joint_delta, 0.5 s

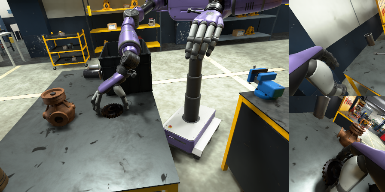R joints 77 0 -109 44 53 -66 106, 1004 -112 947, 7 6 -100, 74 -67 1, 157, tips 26 -8 218, 37 173 219, 7 177 219, -22 176 213, -49 176 183. L joints 90 53 -95 131 26 -84 102, 762 288 1285, 39 -6 -92, -89 -27 -36, 89, tips 27 -24 218, 37 -140 219, 7 -140 220, -22 -141 213, -48 -145 192. Torso joints 709. Camera 1525 625 1539, -65 -57 -50, -63 78 -7

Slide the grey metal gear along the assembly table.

R499500502497504502496482t500510500i500490500m500491501r500488500l500494504 Lt500500500i500500500m500500500r500500500l500501500
